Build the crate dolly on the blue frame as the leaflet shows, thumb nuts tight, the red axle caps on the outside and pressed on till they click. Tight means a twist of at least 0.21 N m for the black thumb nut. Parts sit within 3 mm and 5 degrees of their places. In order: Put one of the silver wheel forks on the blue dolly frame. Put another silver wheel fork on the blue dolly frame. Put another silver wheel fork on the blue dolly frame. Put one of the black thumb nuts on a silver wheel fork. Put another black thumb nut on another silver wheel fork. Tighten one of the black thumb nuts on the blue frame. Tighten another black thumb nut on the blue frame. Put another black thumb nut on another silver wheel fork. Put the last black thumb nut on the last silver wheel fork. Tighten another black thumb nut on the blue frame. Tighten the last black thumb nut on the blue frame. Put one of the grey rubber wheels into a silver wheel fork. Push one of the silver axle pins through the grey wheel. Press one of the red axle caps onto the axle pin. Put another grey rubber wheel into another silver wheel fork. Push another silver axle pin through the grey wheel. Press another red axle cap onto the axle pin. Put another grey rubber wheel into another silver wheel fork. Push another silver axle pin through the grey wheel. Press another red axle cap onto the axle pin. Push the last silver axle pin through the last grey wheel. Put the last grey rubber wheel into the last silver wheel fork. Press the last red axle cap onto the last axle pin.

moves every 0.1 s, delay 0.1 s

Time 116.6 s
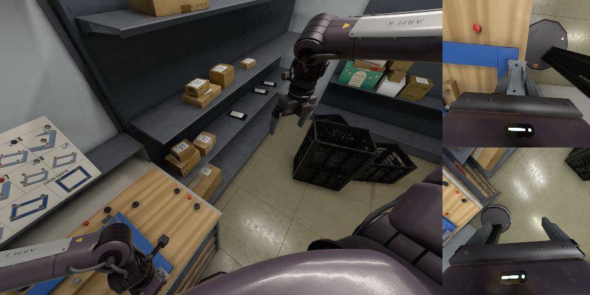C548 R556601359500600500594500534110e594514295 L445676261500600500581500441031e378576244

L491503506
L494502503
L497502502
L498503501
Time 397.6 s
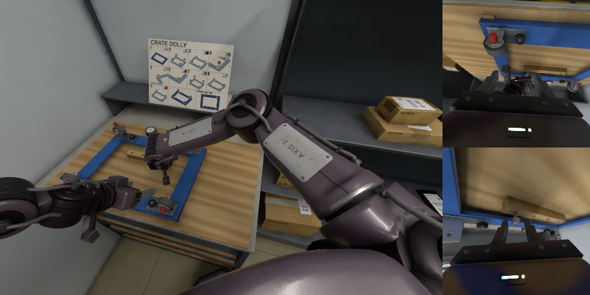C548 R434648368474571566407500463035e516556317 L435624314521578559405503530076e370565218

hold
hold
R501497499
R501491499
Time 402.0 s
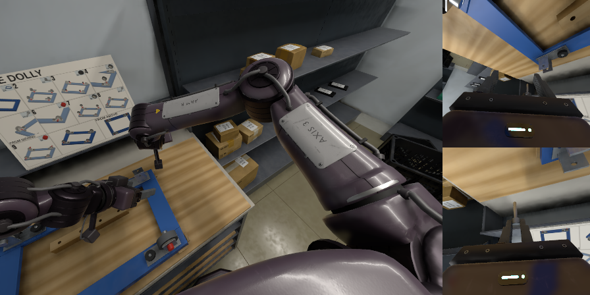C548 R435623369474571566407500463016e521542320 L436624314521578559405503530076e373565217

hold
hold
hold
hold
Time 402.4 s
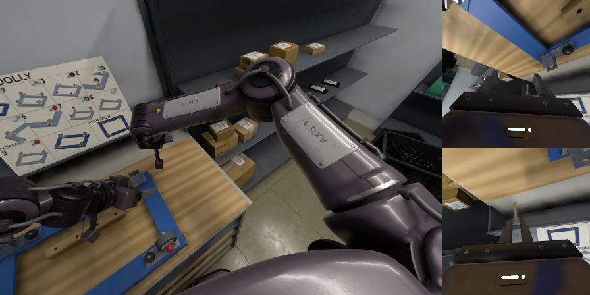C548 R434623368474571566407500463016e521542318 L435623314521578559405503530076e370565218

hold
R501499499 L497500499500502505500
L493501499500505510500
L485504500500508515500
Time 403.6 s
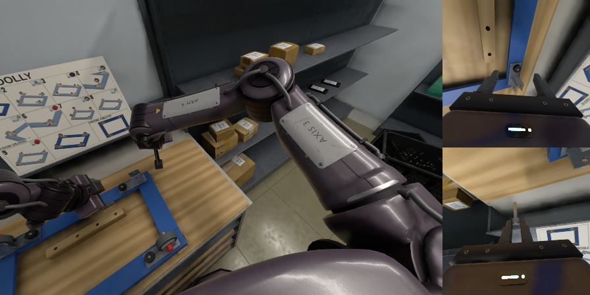C548 R434623368474571566407500463016e521542319 L397633314483585549446450568076e370563216

L450512499490514522500
L450510500489514522500
L451511499488514522500
L451512498486514521500
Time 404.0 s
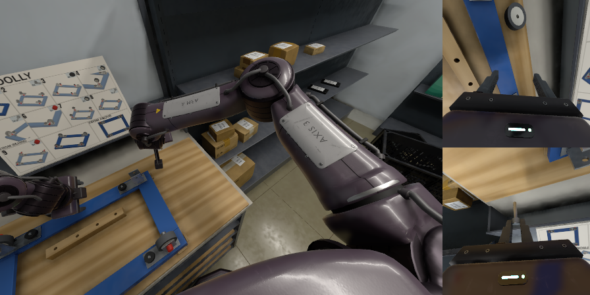C548 R434623368474571566407500463016e521542319 L374639314464584541480450584076e370563217

L450511499485513521500
L450511499484513521500
L452510499482513520500e502502518
L460508499482512518500e503500521
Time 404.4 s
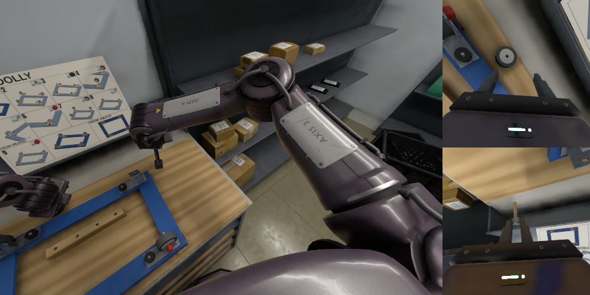C548 R434623368474571566407500463016e521542318 L351645313446578530511471595076e371564221

L469505500485510515500
L481503499488508512500
L491501499491506508500
L497499499495503504500
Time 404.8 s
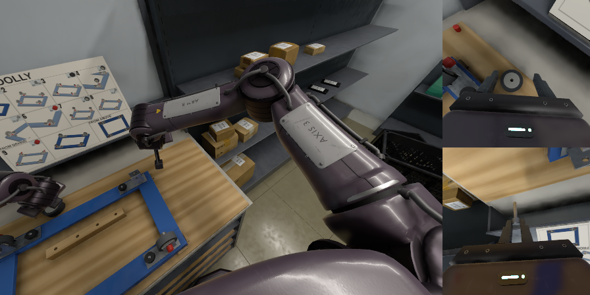C548 R434623368474571566407500463016e521542318 L339648313434572522529497596076e372564228

hold
hold
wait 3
L502499500
hold
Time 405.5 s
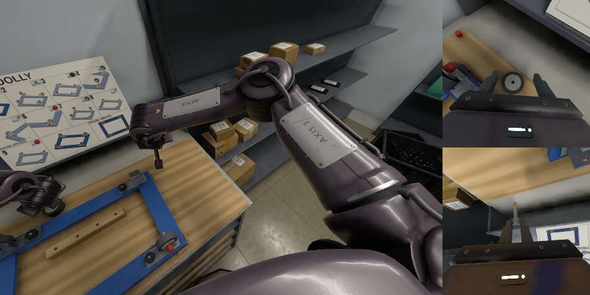C548 R434623368474571566407500463016e521542318 L338647313433571522530500595076e372564229

hold
L502499499
hold
L502500499500500501500
L501505498
L501511496
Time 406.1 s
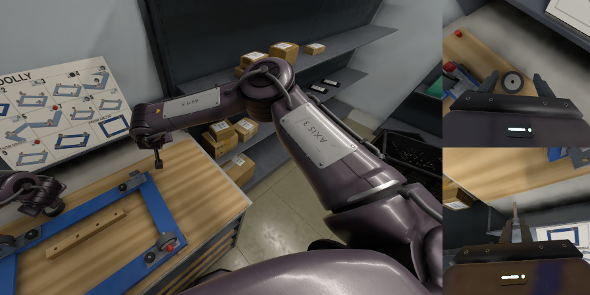C548 R434623368474571566407500463016e521542318 L338648313433571521530500595076e372565229

L501513495500499500500
L501513496
L501511497
L501510498
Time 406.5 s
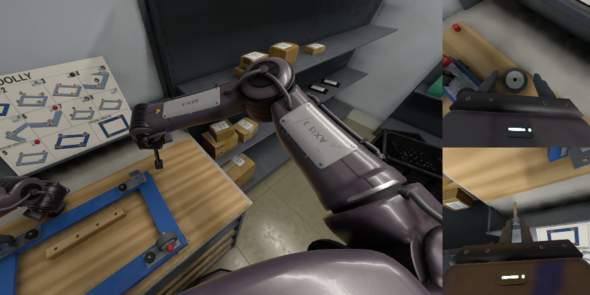C548 R434623368474571566407500463016e521542318 L338654312432571521529500596076e373567230

L501510499
L502508499
L501504499
L501500499
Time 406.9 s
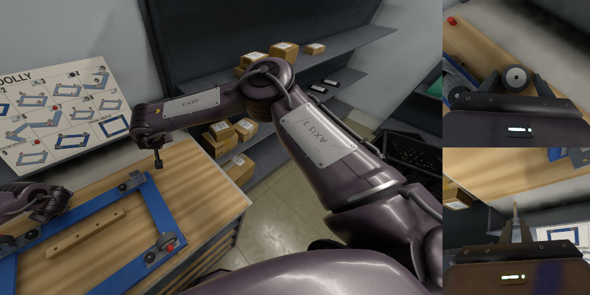C548 R434623368474571566407500463016e521542318 L338659312432571521529500596076e373568231

hold
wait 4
L501498500
hold
hold
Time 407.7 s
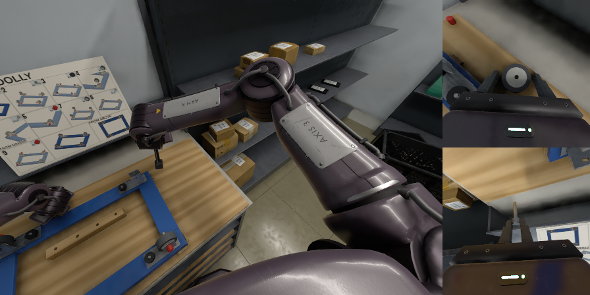C548 R434623368474571566407500463016e521542318 L338659312432571521529500596076e373568231

hold
L501499499500500500460
L501499499500500500460
L501499499500500501460
L501498499500500501460
L502499499500500500460
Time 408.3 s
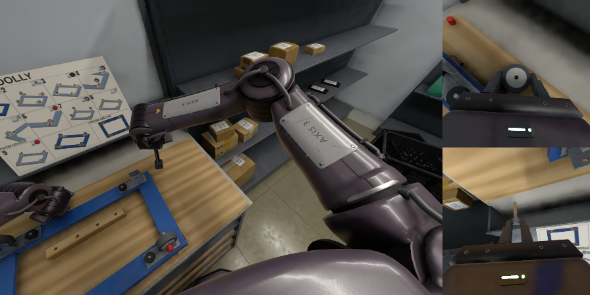C548 R434623368474571566407500463016e521542318 L338659312432570521529500596059e373568231

L502499499500500500490
L502494499500500500490
L502486499500500500490
L504476500502499497500
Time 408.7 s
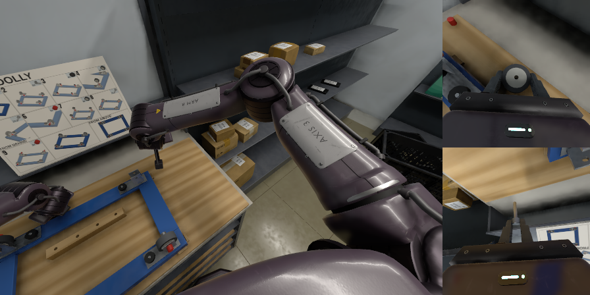C548 R434623368474571566407500463016e521542318 L338657312432571521530500596058e373568231

L509469499505498493500
L522470499509496487500
L539477500512494480500
L551486500513493476500e497494485
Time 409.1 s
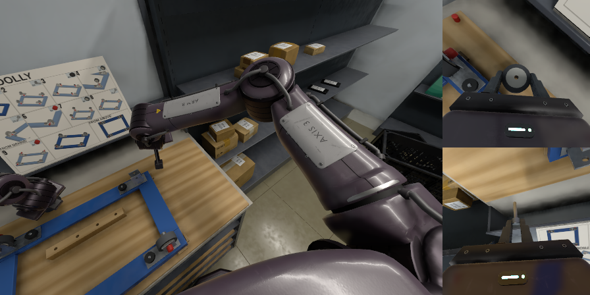C548 R434623368474571566407500463016e521542318 L345646312443578526524486596058e371564224

L556493500512493475500e498494488
L558496500510493475500
L558498500509493476500
L558499499508492476500
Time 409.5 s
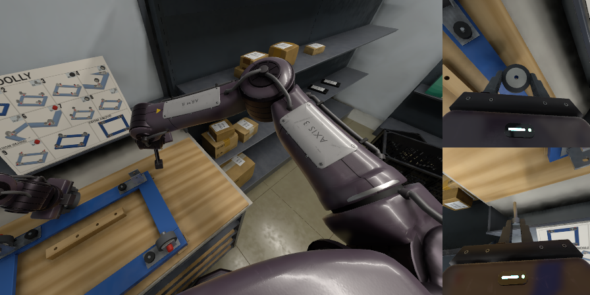C548 R434623368474571566407500463016e521542318 L369643312470589536504464593058e370562218

L558498500506492475500
L559499499505492475500
L559499500504492475500
L559498500502492475500
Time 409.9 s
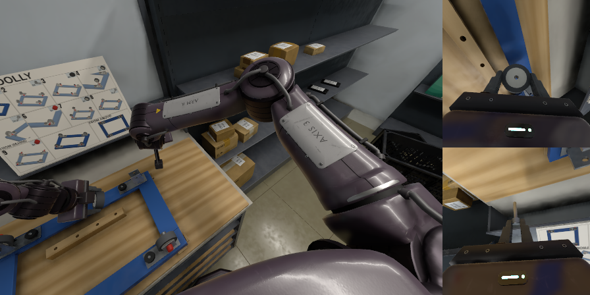C548 R434623368474571566407500463016e521542319 L393642312498591542478459589058e370563214

L559498499501493474500
L559498500500493474500e500504503
L558498500499493473500e501505506
L554498500497493473500
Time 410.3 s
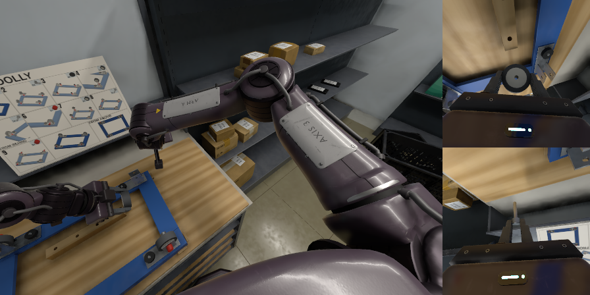C548 R434623368474571566407500463016e521542319 L419642312528585544454472584058e370565214

L548498499496494475500
L536498499497495479500
L523498499497497483500
L511499499498498490500
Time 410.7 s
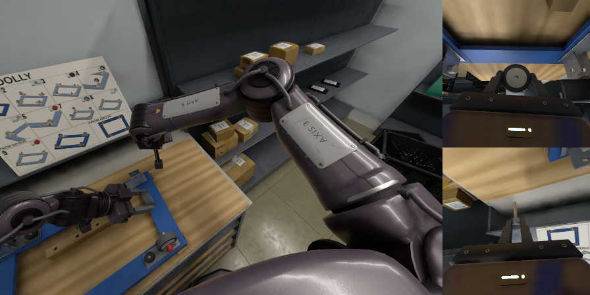C548 R434623368474571566407500463016e521542318 L436641312552574543441495581058e371568215

L504500499499499496500
hold
L501499499
hold
L501502500
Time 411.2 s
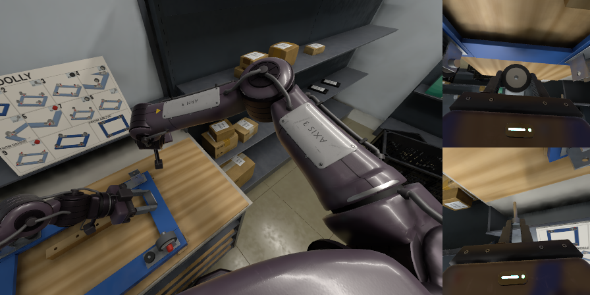C548 R434623368474571566407500463016e521542318 L438641312556571542440500580058e371569215

L502508500
L502512500
L501512500
L501510500
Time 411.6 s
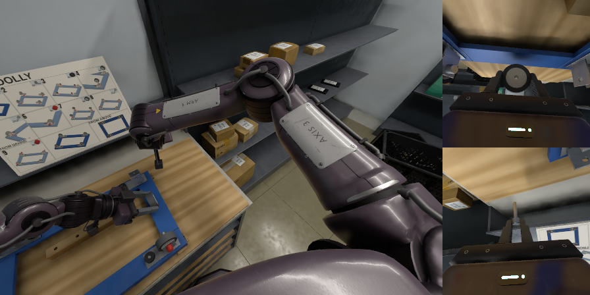C548 R434623368474571566407500463016e521542318 L438645312556571542440500580058e371571216

L501509499
L501506499
hold
L501500499
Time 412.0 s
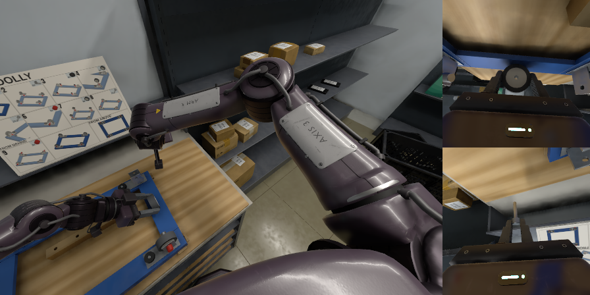C548 R434623368474571566407500463016e521542318 L438649312556571542440500580058e372572217

hold
hold
hold
hold
L501500499500500500510
L501500499500500500508
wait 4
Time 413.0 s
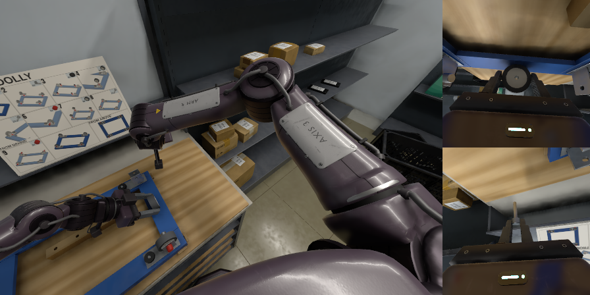C548 R434623368474571566407500463016e521542319 L438649312556571542440500580066e372572217

L502499500500500501500
L502499500496500505500
L502498500492500510500
L502498500490500513500
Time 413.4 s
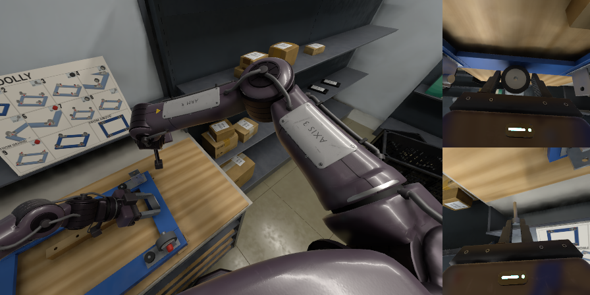C548 R434623368474571566407500463016e521542319 L438649312554574541440500580066e372572219

L502499500490500514500
L501499500490500514500e506495534
L501500499490500514500
L501500499490500514500
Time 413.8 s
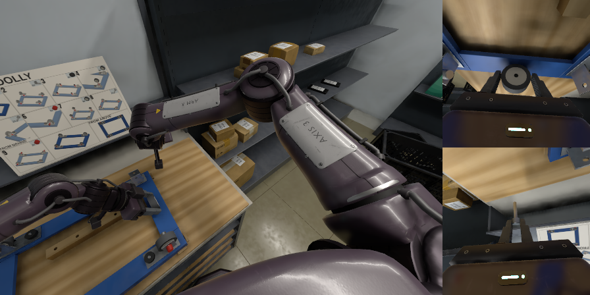C548 R434623368474571566407500463016e521542318 L438649312538588529440500580066e373571231

L501499499489500514500
L501499499489500514500
L501500499490500513500e518490538
L501499499494500508500
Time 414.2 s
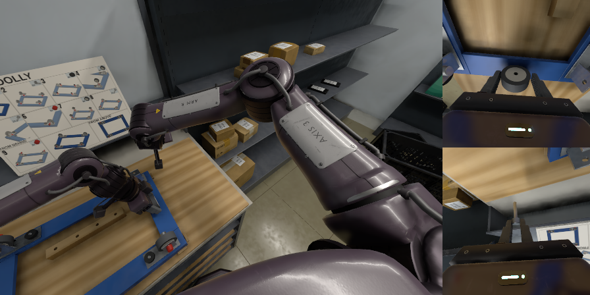C548 R434623368474571566407500463016e521542318 L438649312518597514440500580066e379569247

L501499499498500504500
hold
hold
L501499499
